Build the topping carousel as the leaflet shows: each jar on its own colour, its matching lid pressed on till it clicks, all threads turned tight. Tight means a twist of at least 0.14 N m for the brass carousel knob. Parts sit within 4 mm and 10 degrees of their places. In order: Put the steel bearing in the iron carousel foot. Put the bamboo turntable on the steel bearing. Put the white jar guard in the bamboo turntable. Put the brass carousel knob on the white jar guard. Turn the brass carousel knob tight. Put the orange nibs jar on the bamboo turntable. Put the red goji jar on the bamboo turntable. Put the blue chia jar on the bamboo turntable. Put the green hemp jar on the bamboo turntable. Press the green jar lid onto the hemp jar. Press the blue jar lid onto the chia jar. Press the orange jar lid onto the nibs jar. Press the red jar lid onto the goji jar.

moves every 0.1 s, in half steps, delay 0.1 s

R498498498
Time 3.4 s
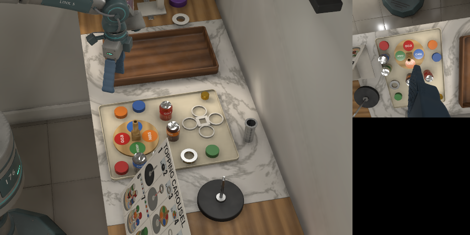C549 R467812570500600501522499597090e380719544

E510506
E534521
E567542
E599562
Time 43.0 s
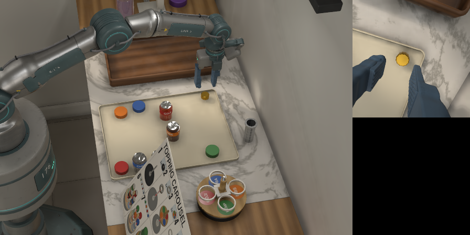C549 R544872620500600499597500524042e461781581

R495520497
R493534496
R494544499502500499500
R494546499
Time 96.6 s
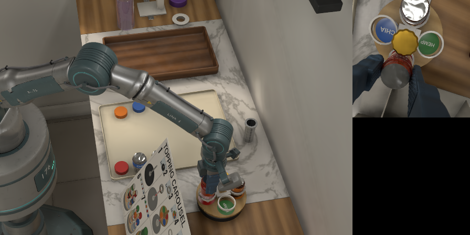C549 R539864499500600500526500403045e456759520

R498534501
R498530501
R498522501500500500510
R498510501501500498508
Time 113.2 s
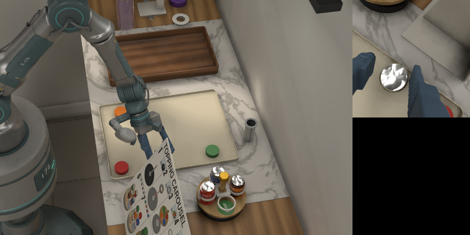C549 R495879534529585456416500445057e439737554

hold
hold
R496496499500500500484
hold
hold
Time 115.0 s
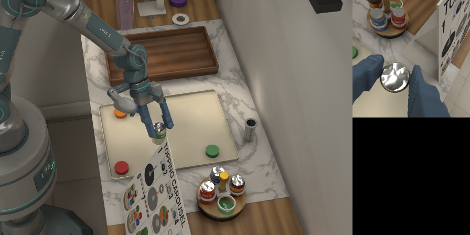C549 R496840533528585456416500446045e411720548

R543408463498508499500
R557426451498510499500
R571456438500512500500
R579484433498514499500
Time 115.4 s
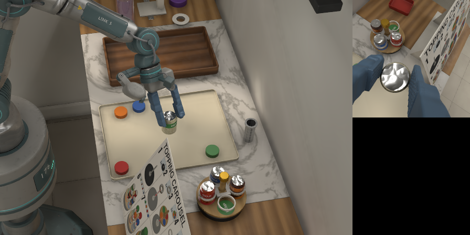C549 R505820526525585455413500451045e407718545

R582508431498514499500
R578522433499514497500
R576530433499514497500
R577532432497514497500
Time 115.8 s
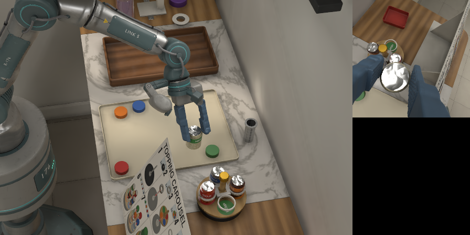C549 R523821511519586453408499460045e424726541

R578534433497512497500
R576536438499512497500
R562546448499510497500
R545558460499508497500
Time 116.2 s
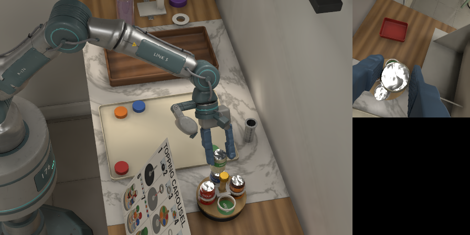C549 R541829497514586450405499470045e443740536

R526562477
R511562491
R502558499
R498556501500500500500
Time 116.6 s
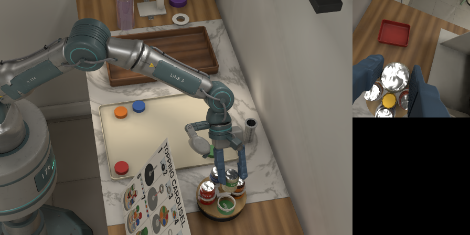C549 R548843491513585450403499474045e452750533

R498556501
R498554501
R496542501
R496528501
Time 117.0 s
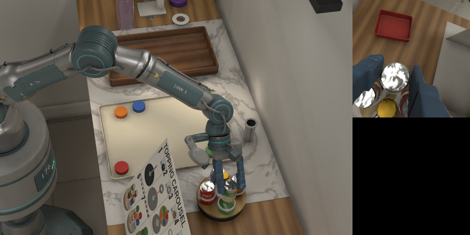C549 R548857491513585449403499474045e457757532

R498512501
hold
hold
hold
hold
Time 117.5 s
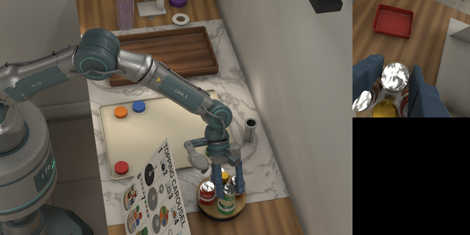C549 R548860491513585449403499474045e457758532

R498510499
R498524501
R498534501499500498500
R498534501
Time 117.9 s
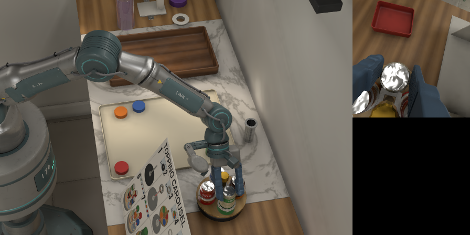C549 R548864491513585449403499474045e458759532

R498530501
R498524499500500500510
R496512499500500500508
hold
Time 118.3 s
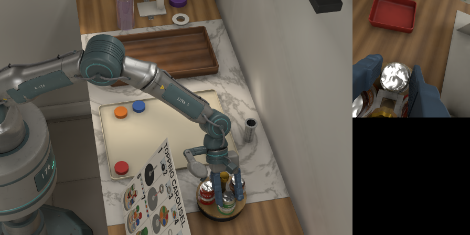C549 R548870491513585449403500474054e461763532

hold
R498498501
hold
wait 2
R494478498
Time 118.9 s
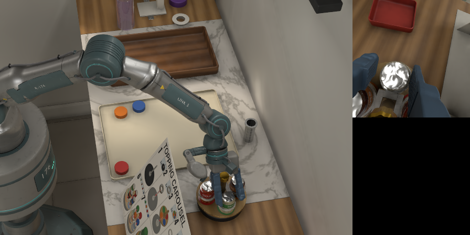C549 R548870491513585449403500474053e461763532

R494458498
R494432498
R496414501
R497402512498498499500
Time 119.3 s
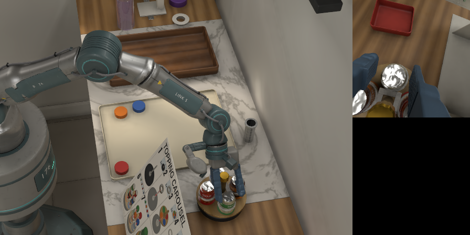C549 R548860491514585449403500474053e456756533

R496408528496496499505
R492438556492490498500
R488474582489484495500
R486502596489480494500
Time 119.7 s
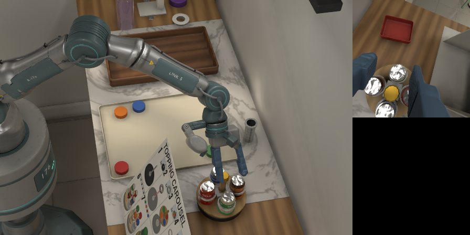C549 R547845498517583447405500470058e451748537

R485518597489480494500
R484530595487482495500
R486534594487482494500
R487536593489482495500
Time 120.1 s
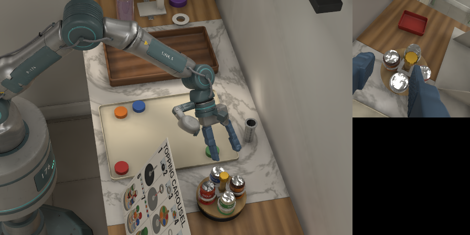C549 R544849521530576442411501455058e447745551

R485536589489482494500
R486540584491482495500
R487544577492484495500
R490552561493488495500
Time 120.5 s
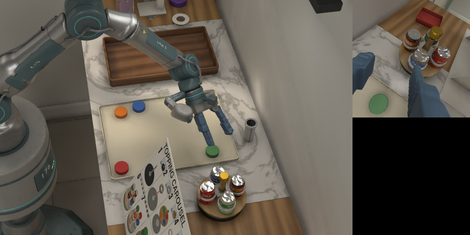C549 R542857539539570441417500445058e448747560

R491562543494490498500
R494562524
R495556512500496500500
R496542505
